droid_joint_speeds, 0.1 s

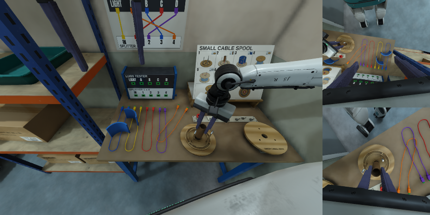R joints 116 65 -123 126 -86 76 -68, 360 -280 98, -1 0 -100, 82 58 0, 30. L joints 141 4 -114 65 -37 98 -127, 440 18 405, 0 0 -100, 0 100 0, 128. Torso joints 369. Base. Camera 147 -22 519, 67 -19 -72, -28 -96 0

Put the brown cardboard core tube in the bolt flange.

[-0.10, -0.01, -0.03, 0.00, -0.10, -0.08, 0.03, 1.00, 0.01, 0.01, 0.00, 0.01, 0.00, 0.00, 0.00, 0.00, 0.000, 0.000, 0.000, 0.00]
